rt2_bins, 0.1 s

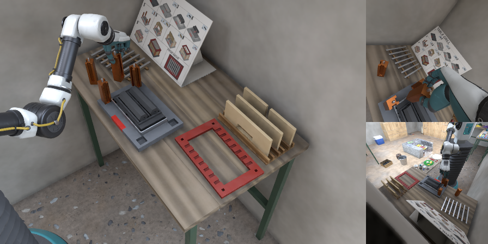R 609 -403 230, 0 0 -100, 97 -22 0, 25, tips 15 26 124, 24 66 126, 6 66 125, -10 41 57, -21 41 52. Base. Camera -371 -807 1071, 65 11 -76, 17 -99 0

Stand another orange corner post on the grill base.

0 119 119 131 128 128 143 228 128 128 128 128 128 128 128 128 128 128 128 128 128 128 128 128 128 128
